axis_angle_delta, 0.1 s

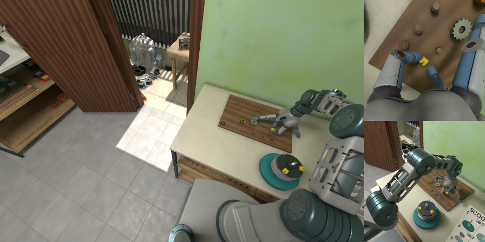R 619 -130 840, 0 10 -100, 100 -1 0, 30, tips 0 -25 158, 124 0 138, 0 25 158, -124 0 138. Base. Camera 5 192 1543, 51 23 -83, 41 -91 0

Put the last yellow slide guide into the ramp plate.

position: 0.0 0.0 -0.8; rotation: -0.24 -0.89 -0.40 0.1; gripper: 3.1; thumb: 0.0 0.0 0.0; index: 0.0 0.0 0.0; middle: 0.0 0.0 0.0; ring: 0.0 0.0 0.0
base: 0.0 0.0 0.0
